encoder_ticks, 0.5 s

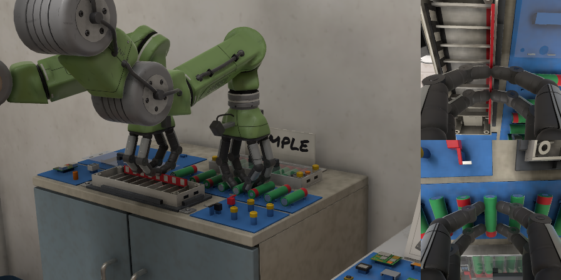R joints -4 1 32 68 135 126 50, 512 -167 19, 0 0 -100, 1 100 0, 13, tips 18 -15 147, 18 15 146, -18 15 146, -18 -15 146. L joints -28 -8 40 70 134 128 -18, 437 7 25, 0 0 -100, 100 -1 0, 0, tips 18 7 130, 18 -7 130, -18 -7 130, -18 7 130. Torso joints 804. Base. Camera -505 -939 427, 74 63 -24, 64 -77 -4
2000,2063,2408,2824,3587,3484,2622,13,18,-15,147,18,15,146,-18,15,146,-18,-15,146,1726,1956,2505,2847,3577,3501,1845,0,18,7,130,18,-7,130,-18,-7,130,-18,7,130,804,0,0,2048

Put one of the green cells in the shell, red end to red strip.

2000,2060,2411,2826,3584,3488,2620,0,18,-4,142,18,-1,139,-18,-1,139,-18,1,139,1806,1865,2575,2911,3560,3560,1732,13,18,15,130,18,-14,130,-18,-14,130,-18,15,130,804,0,0,2048
